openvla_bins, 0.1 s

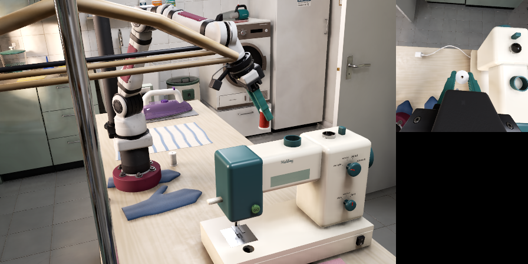R 181 -49 995, 48 76 44, 27 34 -90, 28. Camera 1527, -6 -93 -36

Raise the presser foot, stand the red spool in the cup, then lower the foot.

130 127 109 129 145 133 2
